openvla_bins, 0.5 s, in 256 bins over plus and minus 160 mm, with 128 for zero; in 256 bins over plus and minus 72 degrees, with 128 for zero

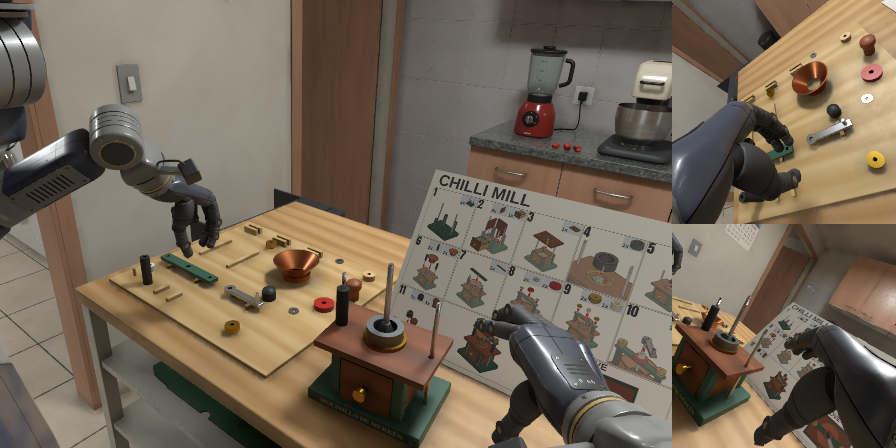R 171 166 528, -19 43 88, 3 -90 44, 96, tips 15 -12 123, 21 106 124, 4 106 125, -13 107 122, -28 104 102. L -234 35 828, -3 91 41, -48 35 -81, 28, tips 15 -25 124, 23 -68 125, 6 -68 126, -10 -41 66, -21 -39 60. Base. Camera 1392, 3 -92 -40

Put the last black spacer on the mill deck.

128 128 128 128 128 128 255 128 128 128 128 128 128 128 128 128 128 128 128 128 128 128 50 120 179 127 120 124 75 128 128 128 128 128 128 128 128 128 128 128 128 128 128 128 128 128 128
